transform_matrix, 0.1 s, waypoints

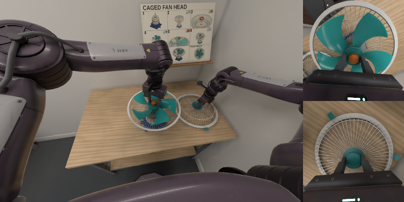R 528 -427 66, 17 11 -98, 56 -83 0, 45. L 488 -94 205, 0 0 -100, 59 81 0, 44. Base. Head -10 49. Camera 134 -17 631, 65 -11 -76, -17 -99 0
right matrix: 0.808 0.563 0.171 0.528 0.552 -0.826 0.114 -0.427 0.205 0.002 -0.979 0.066; gripper: 0.045
left matrix: -0.811 0.585 0.001 0.488 0.585 0.811 -0.001 -0.094 -0.002 0.000 -1.000 0.205; gripper: 0.044
base: 0.000 0.000 0.000
head: -0.173 0.851

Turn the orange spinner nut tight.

right matrix: 0.810 0.563 0.164 0.528 0.552 -0.826 0.113 -0.427 0.200 -0.001 -0.980 0.066; gripper: 0.035
left matrix: -1.000 -0.014 0.001 0.487 -0.014 1.000 0.000 -0.094 -0.001 0.000 -1.000 0.205
head: -0.181 0.849
